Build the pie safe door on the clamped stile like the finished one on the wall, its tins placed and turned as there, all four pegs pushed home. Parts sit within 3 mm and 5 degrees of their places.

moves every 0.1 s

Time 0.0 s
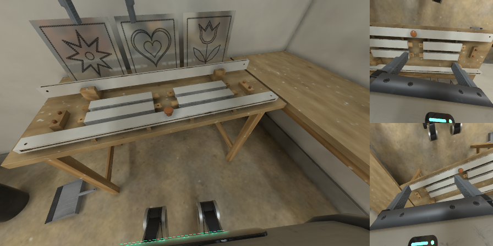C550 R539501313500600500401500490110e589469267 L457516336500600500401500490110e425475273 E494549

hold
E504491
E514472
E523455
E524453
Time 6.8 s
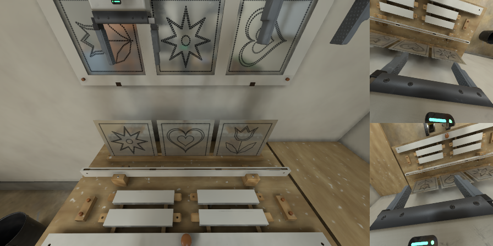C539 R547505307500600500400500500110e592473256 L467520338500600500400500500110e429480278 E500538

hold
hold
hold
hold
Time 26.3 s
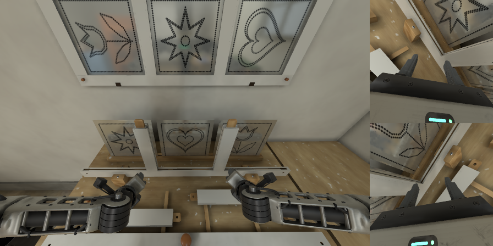C539 R557627317521570568570538440066e613568264 L448626311479571567570463561066e391569264 E500538

R503509492488511510500 L498510483488489490500
R503509492488512510500 L498509483488488490500
R502509491488512509500 L498509483488488490500e496497498
R501508492488512509500 L498509484488488491500e496496498
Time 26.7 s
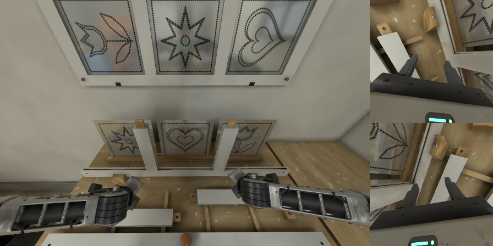C539 R558631313521584551553534422066e613567264 L448630304480584550552466578066e389569263 E500538

R501507493488512509500 L497508485488488491500e495496496
R501507494488512509500 L497508485488488491500e494495495
R502507494488512508500 L497508486488489491500
R502506495488512509500 L497507487488488491500
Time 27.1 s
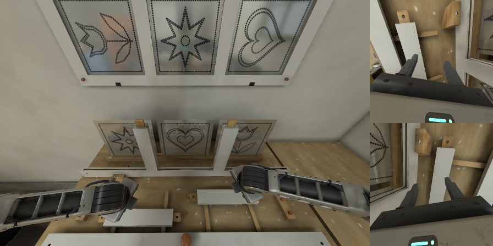C539 R559634311518592534536526411066e614567264 L446633298484593534536474590066e387567261 E500538

R501506496488512509500 L497507487488488491500
R501506497488512509500 L498506488488488491500
R501506498488512509500 L497506488488487492500
R502505499488512509500 L497505488488487492500
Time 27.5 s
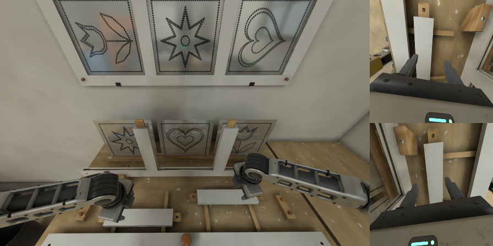C539 R559636310509599514517513402066e614566264 L445636293492599514516487598066e385565258 E500538

R502504499489512508500 L497505489489488493500
R501503500492509506500 L497504491491490495500
R500502500495506504500 L498502494494493496500
R500501500497504502500 L499501497497496498500
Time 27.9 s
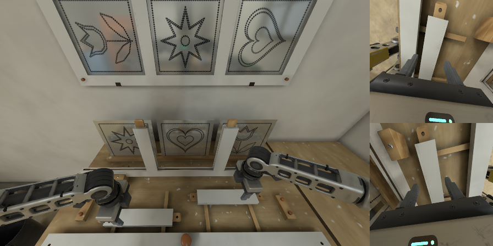C539 R560637309500600501502501400066e614566264 L444637289500600500500500600066e383563256 E500538

hold
hold
hold
R494507499 L507507500
R486516499 L514516500
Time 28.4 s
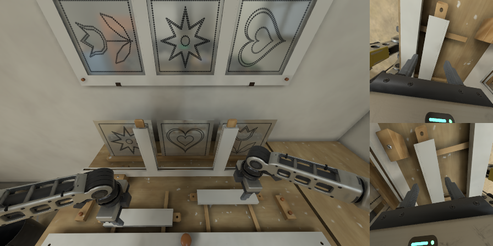C539 R559638309500600500501500400066e613567265 L445638289500600500499500600066e384564257 E500538

R479525500 L520525500
R478530500 L522531500
R484531499 L517531500
R492529500 L509528500
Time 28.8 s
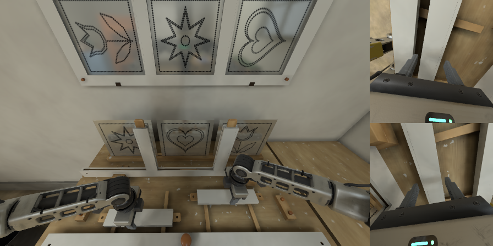C539 R551650309500600500501500400066e606574268 L453650289500600500499500600066e391574260 E500538

R496525500 L503524500
R497520500 L502520500
R498512500 L502512500
R500504500500500501500
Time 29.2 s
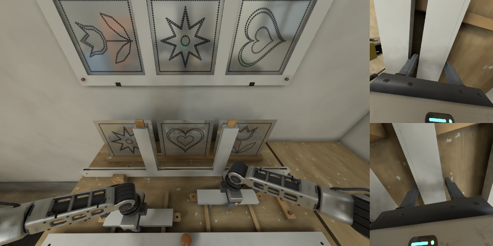C539 R549659309501600500501500400066e602578268 L455659289500600500499500600066e394577260 E500538

R500500500
hold
hold
R500500500500500500460 L499500500500500500460
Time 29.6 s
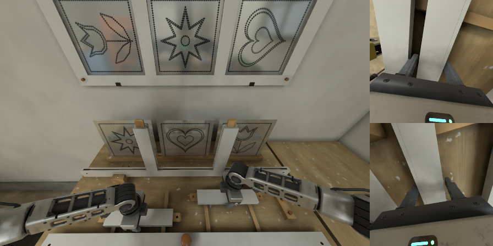C539 R549659309500600500501500400066e603578268 L455659289500600500499500600066e394577260 E500538

R500500500500500500460 L500500500500500500460
R500500500500500500460 L500500500500500500460
R500500500500500500490 L500500500500500500490
R500500500500500500490 L500500500500500500490
R500500500500500500490 L500500500500500500490
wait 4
R501490500 L500490500
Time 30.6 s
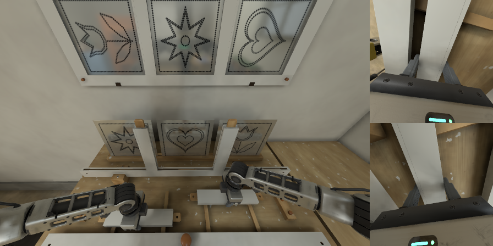C539 R549659309500600500501500400055e603578268 L454659289500600500499500600055e394577260 E500538

R501478500 L499478500500501500500
R503463501502498499500 L497465502502502501500
R507457500504496498500 L494458504504503502500
R515464502507493495500 L487465509507507505500
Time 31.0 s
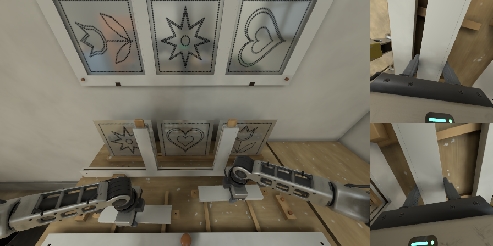C539 R551646309501600503504503400055e608573267 L453646290499600503502497600055e390572260 E500538

R522477502510490493500 L481479513510511507500
R525485503512488492500 L478488515512512508500
R525487504513488492500 L477490515513511509500
R525488504513488491500 L477490514513511509500
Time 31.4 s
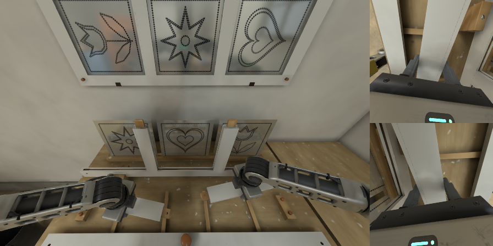C539 R561637311510597521521518404055e615566262 L444639296489597520519482597055e386567258 E500538

R525489504512489490500 L477490514513511509500
R524488505512489490500 L477490514513511509500
R523487506513490490500 L478489514513511509500
R523485506513490490500 L478488513513511510500
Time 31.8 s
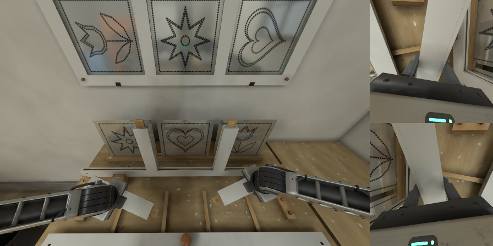C539 R571632313519590540539531413055e620561256 L435635302482590541538468587055e381562254 E500538

R523484505513489490500 L477487513513510510500
R524483506512489490500 L477485512513510510500
R523482506512490489500 L477483512513510510500
R522480507512490489500 L477482512513511510500
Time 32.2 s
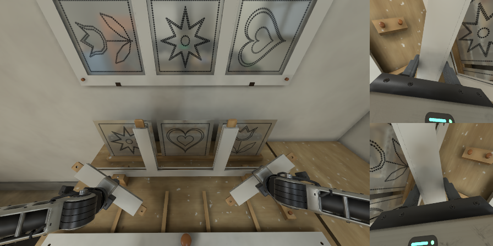C539 R581625315523577559557538428055e625555249 L425628307477577560556460573055e377556248 E500538

R522479508512490489500 L477480513513510511500
R522479508512490489500 L477478512512510511500
R522479508512490489500 L477478511512510511500
R522477508512490489500 L476477511512510512500
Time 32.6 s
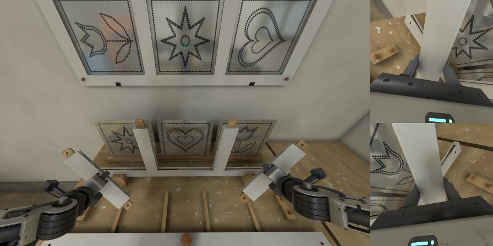C539 R590617319525561575573539444055e629548242 L415620312476561576572459555055e374549241 E500538

R522477508512490489500 L476476511512509512500
R522477509512490488500 L476474512512509512500
R522477509512490488500 L476474512512509512500
R522476509512490488500 L476474512512509513500
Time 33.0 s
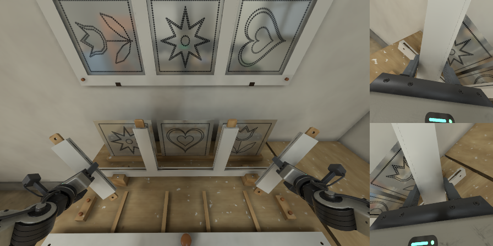C539 R600607323521543588587533463055e631540235 L405609317479542588586465538055e372541235 E500538

R522477509512490488500 L475474511512509513500
R522478511512490488500 L475474512511509513500
R522480511511491488500 L475475513511509513500
R523481512511491487500 L475478516512509513500
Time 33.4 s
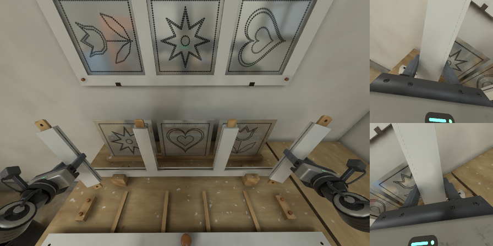C539 R609598327514524596596522481055e631534231 L394598322485523596595478521055e371534230 E500538

R524484514512490487500 L474482518512509512500
R525489517512490488500 L474488521511509512500
R525495518511491489500 L476494523510508512500
R521499516509494491500 L481499521508506510500
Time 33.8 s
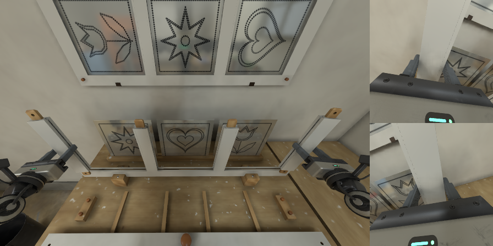C539 R620593334502506600600506497055e631536232 L383593331495505600600493505055e371536231 E500538

R514502513506496493500 L487502517506505507500
R507502507 L493502509
R503501502501500499500
hold
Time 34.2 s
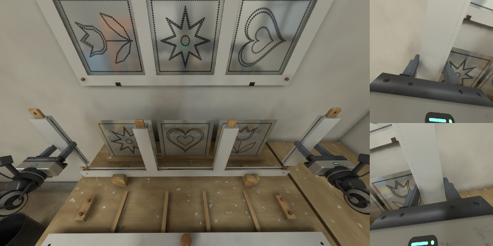C539 R624594337499501600600500501055e631539235 L380594335500500600600499500055e371539234 E500538

hold
R500504500 L500504500500500501500
R500508500501500500500 L500509500
R500511500 L500511500
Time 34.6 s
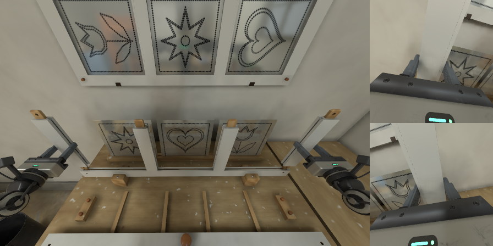C539 R624596337499500600600500501055e631541236 L380596335499500600600500501055e372540235 E500538

R500511500 L500511500500499500500
R500513500 L500513500
R500516500 L500516500
R500517500 L500516500
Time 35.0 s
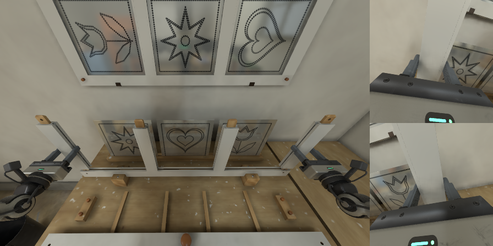C539 R624601337499500600600500501055e630545238 L380602335499500600600500501056e372544237 E500538

R500515499 L500514499
R500509499 L500509499
hold
hold
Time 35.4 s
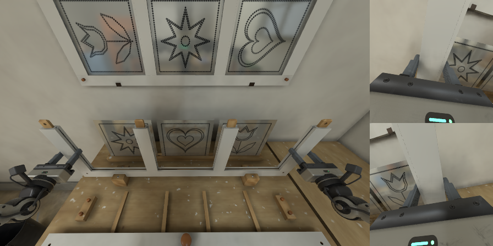C539 R624605338499499600600500501055e629548240 L380605336499500600600500501056e373547239 E500538

R500502500499500500517 L500501500499500500517
R500500500 L500500500
hold
hold
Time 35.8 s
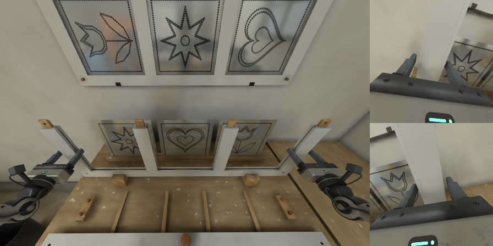C539 R624605337499500600600500501072e629547239 L380605335499500600600500501073e373546238 E500538

hold
hold
hold
hold
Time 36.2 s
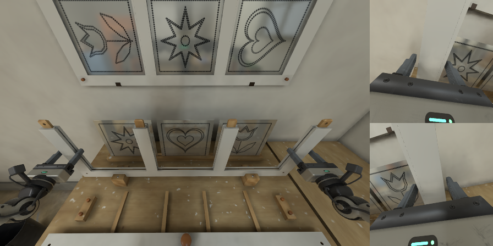C539 R624605337499500600600500501072e629547239 L380605335499500600600500501073e373546238 E500538

E500494
E500482
E500472
E500475
